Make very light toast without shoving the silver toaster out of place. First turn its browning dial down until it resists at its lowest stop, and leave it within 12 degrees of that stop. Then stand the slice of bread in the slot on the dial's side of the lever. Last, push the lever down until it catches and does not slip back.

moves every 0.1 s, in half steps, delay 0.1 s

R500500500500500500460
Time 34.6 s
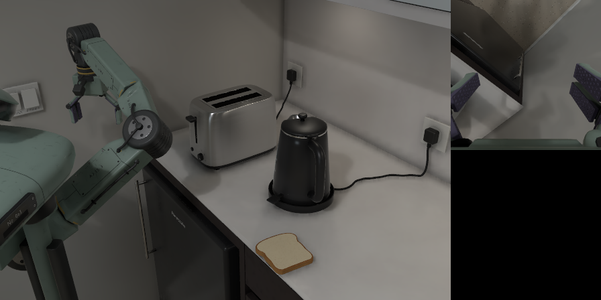C530 R405655566500600500403500523120e453634500

R504502501501506498460
R510504499503518495460
R521510501508536492460
R533516502514554488460
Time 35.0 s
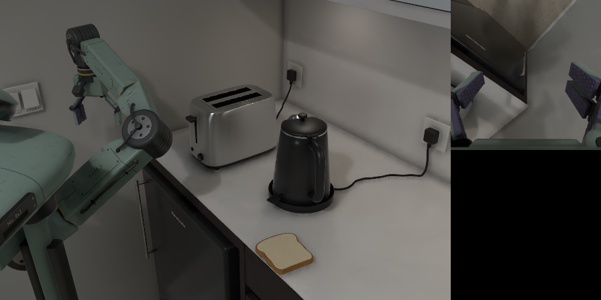C530 R408656566504600503407503537103e453632497

R543520499519570487460e511494460
R550524502527584483460e511496456
R554526503533590485460e515506463
R554526501536592487461e516510465
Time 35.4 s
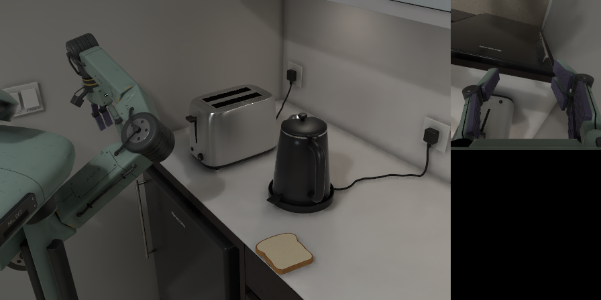C530 R419662567523596516451497587062e455632488

R554526501541592492500e520520472
R552526501546588493500e523528478
R550524502550584495500e523530478
R550526502555584498500e517518469
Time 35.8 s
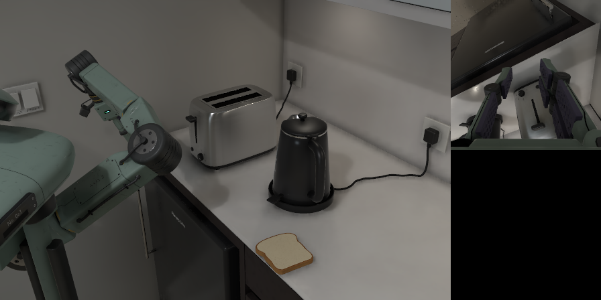C530 R429667567539588526504470595037e460637483

R550524502558582502500e511506460
R550524502563580505500e512516468
R546524501566574508500e518530475
R546526501570572509500e519530477
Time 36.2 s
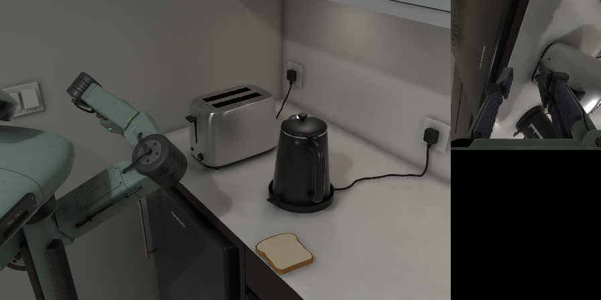C530 R441673567557573538557432546037e463641476

R544524501573566510500e517530477
R544524501578564513500e518536481
R544524501580558515500e519544485
R542524502583554516500e520554491
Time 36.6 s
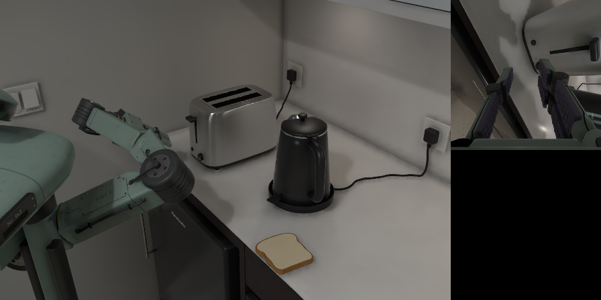C530 R450677568569557545569430484037e467648472

R538524503585550520500e517546487
R535520501587544519500e509528485
R535518499590540521500e506518482
R531520500592534522500e504514484
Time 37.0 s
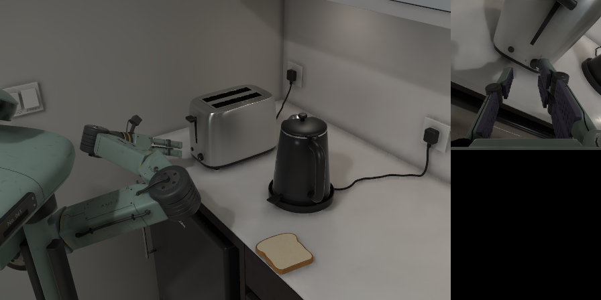C530 R458682568579534551560478423037e469656469

R527518501586528521500e502506493
R523514500577522520500e499502502
R515508500559514514500e499500504
R509506502542510510500e498492509
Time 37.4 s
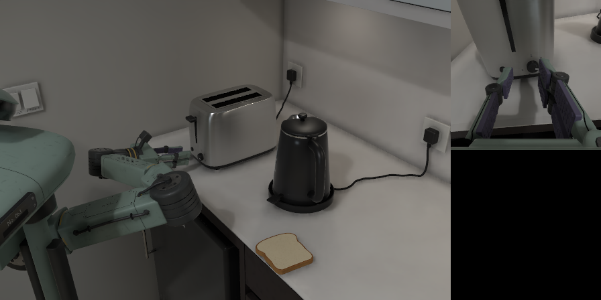C530 R462685568583518553549524416037e470657468

R504504501524506506500e498490507
hold
R502500500
hold
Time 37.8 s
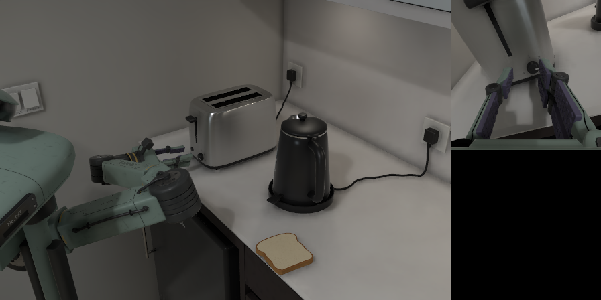C530 R463685568584515553546534418037e469656469

hold
R502502501
R509506502502500500500
R517514502506500499500
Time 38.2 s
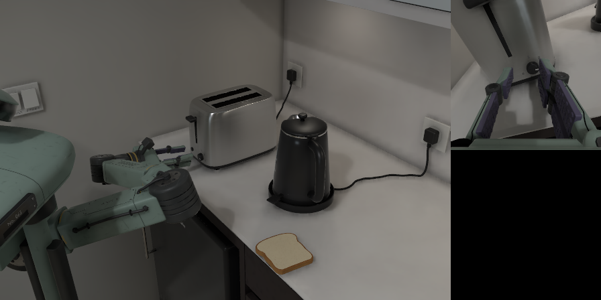C530 R464686569584514553546534418037e469656469

R526520504510500498500e499494494
R528520505510500499500e488460501
R529516507508500500500e479440507
R525510508e478448512
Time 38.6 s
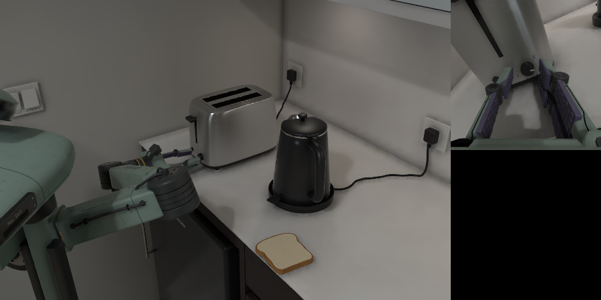C530 R470690570584510553546539420037e468650469

R521506509e485468508
R517502508500502500500e495486505
R510502506e499492502
R505502503
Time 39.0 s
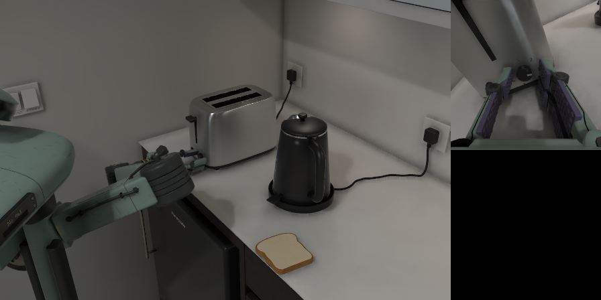C530 R473691571584509553546540420037e466646471

hold
R500500500500500500481
hold
hold
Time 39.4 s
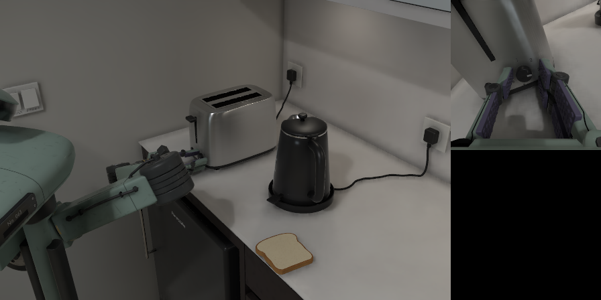C530 R474691572584509553545540420033e466646471

hold
hold
hold
hold
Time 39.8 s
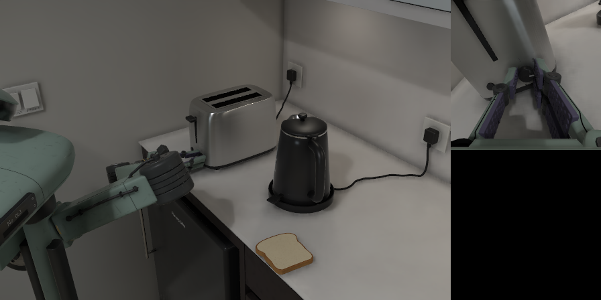C530 R473691572584509553546540421023e466646471

R503502495493500498500e501500496
R503502495483498492500e499502496
R503502495468498481500e500500498
R503502495451496469500e498498500
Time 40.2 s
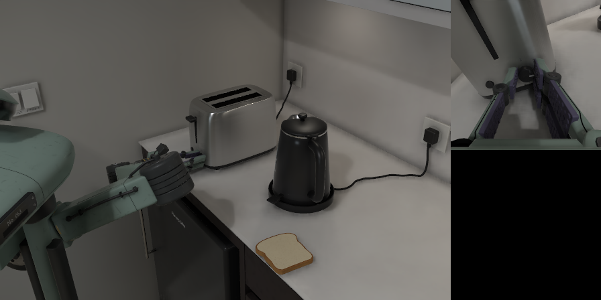C530 R473691572584510554550526417023e466645471

R503502495438494460500e500500500
R503502495431492456500e501502496
R503502495429494456500e501502498
R503502497427494455500e501500498
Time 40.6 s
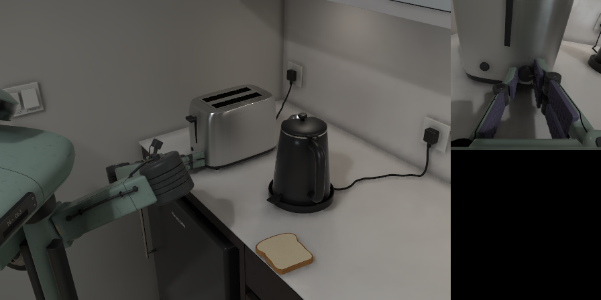C530 R473691572584509553554470421023e466646471

R503502497427492455500e500500498
R503502497429492456500e501500496
R503502497429492456500e499498496
R503500497432494460500e499500496
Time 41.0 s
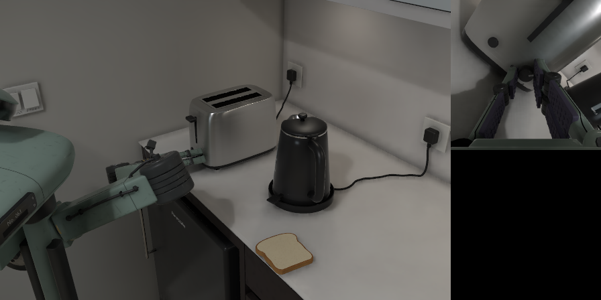C530 R473691572584509553535416459023e466645471

R503500497437494462500e501502496
R503500497448494468500e501502496
R503500497456496474500e500500498
R503500497466498480500e500500498
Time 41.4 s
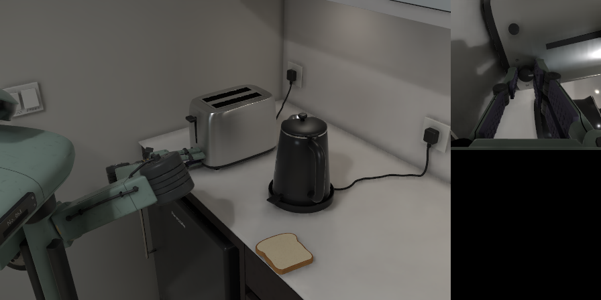C530 R473691572584509553516401493023e466646471

R503500497473498484500e500500498
R503500497481498488500
R503500497488500493500e500498498
hold
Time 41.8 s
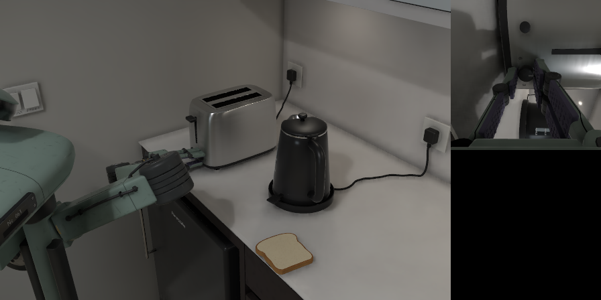C530 R473691572584510554509400504023e466645470

hold
R503502497498502499510
hold
R502500500
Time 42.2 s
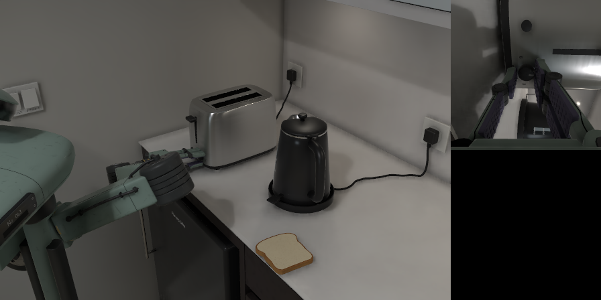C530 R474691572584510553508400505031e466646470

hold
hold
R495498497499500502500
R488492495497500505500e503506489
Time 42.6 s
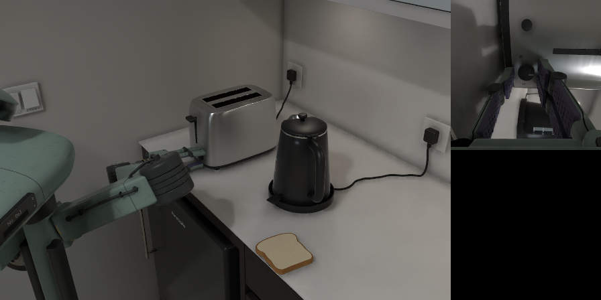C530 R473690571584511553509401506033e465645470

R487484483494500510500e506512466
R489478466488500519500e505516437
R502472444481502530500e501520405
R523470422475502539500e489524375
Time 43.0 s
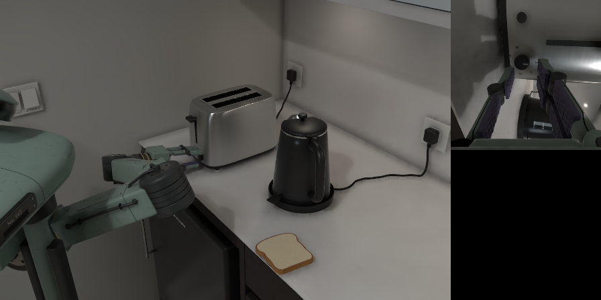C530 R472686564582527550522404514033e466649458

R540472405475500541500e483544360
R551476398479500538500e472544367
R542486423486500526500e479544417
R522494464493502512500e505556472
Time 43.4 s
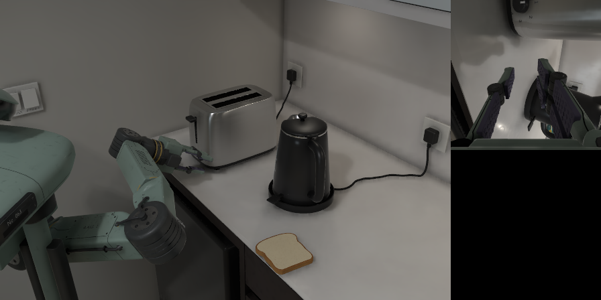C530 R480681545571554544547416528033e462657432

Re524568514
Re527574526
Re523570527
Re520570530
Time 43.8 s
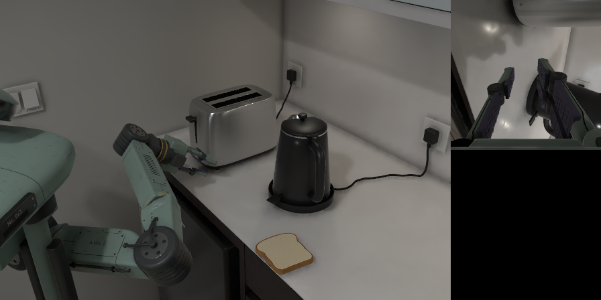C530 R481681544571556543548417529033e467672436

Re516570531
R515502480498500500516
R543498435497500503500e482570453
R566498401498500507500e464588424
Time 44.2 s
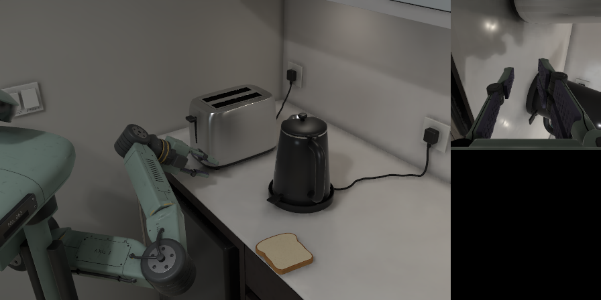C530 R485681538570557542549418530040e466684433

R572500393498500507500e450564409
R573498391e442544410
R575498390499502502500e445550429
R577500388e457580468
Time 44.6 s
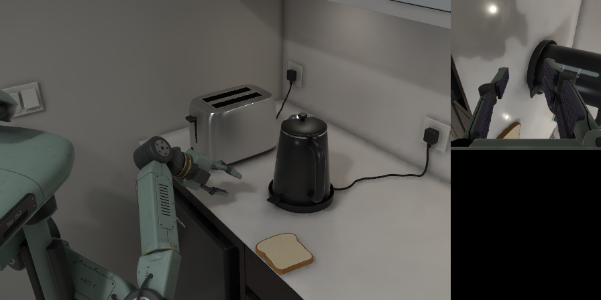C530 R501681515568560542552420531049e455696415

R573500391497500503500e474600504
R572502393497500503500e485584520
R576502392497502503500e488560518
R572502395497502503500e490538511
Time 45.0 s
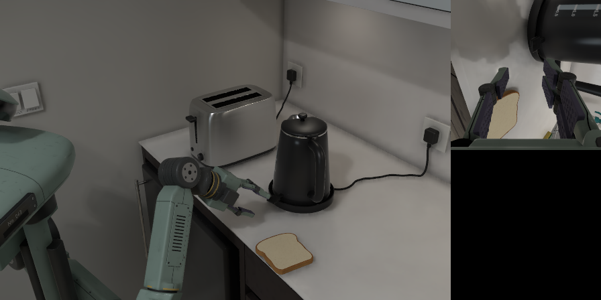C530 R517681491567562541553422532049e450714417

R569500398e497524513
R562500410499502502500e501514512
R544500437e501502504
R528498462498502500500
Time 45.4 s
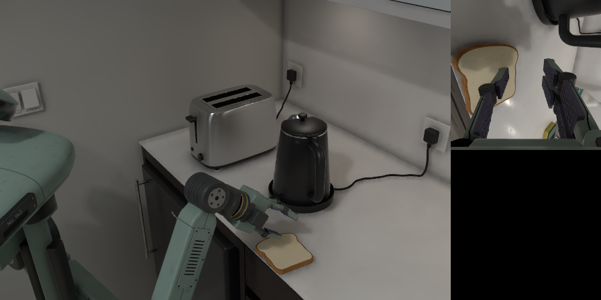C530 R530681472565564541555423533049e449717419

R513498484
hold
hold
hold
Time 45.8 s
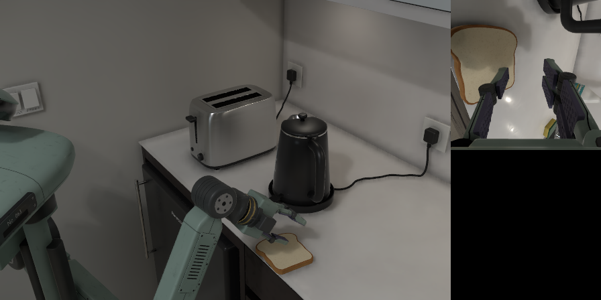C530 R531681470565564540555423533049e449717418

hold
R499518502e497524513
R497536503e492538517
R497538505e488536511
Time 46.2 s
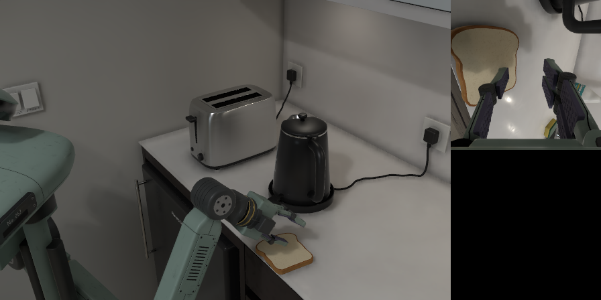C530 R531685471565564540555423533049e448721420

R498526500e489522505
R490514494e491518504
R482506488e493516506
R480502486e496516507
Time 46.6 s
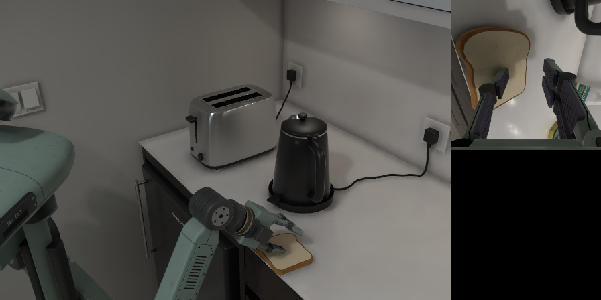C530 R528688469566564540555423533049e446725421

R478500487e496514507
R478500487e492514502
R480498486
R487490491
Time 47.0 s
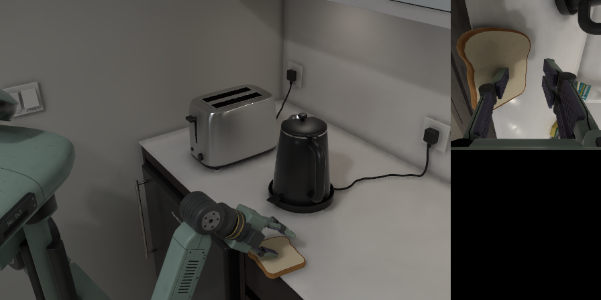C530 R524688467566564540555423533049e445728422

R493482496
R481486490e503502505
R466496480e497516513
R459500475e492520508
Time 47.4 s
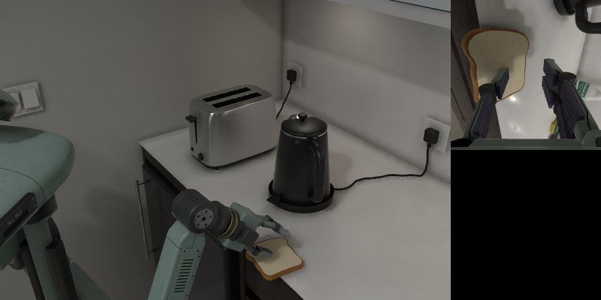C530 R520686464566564540555423533049e445728422

R459502475e491518504
R468508479e489520507
R478514487e491520513
R488512493e497514511
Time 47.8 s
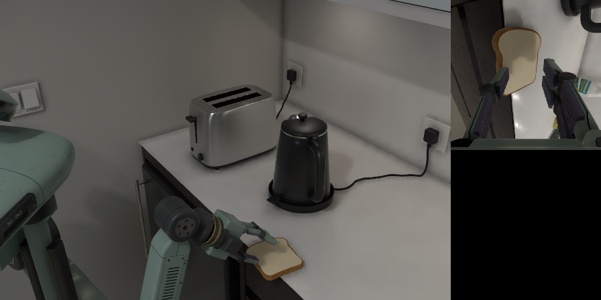C530 R513687460566564540555423533049e443733424

hold
hold
hold
R502520501
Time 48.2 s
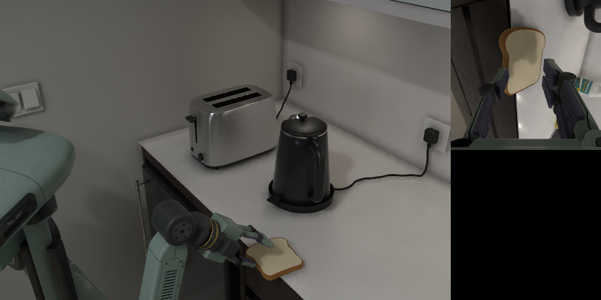C530 R512688460566564540555423533049e443733425

R505540503
R515542509e477528506
R526534514e484516504
R527524516
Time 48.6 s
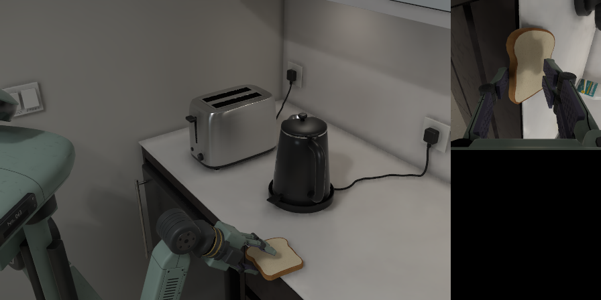C530 R516696461565564540555423533049e439738426

R522514513
R512494507e504490491
R504476501e510478483
R500464500
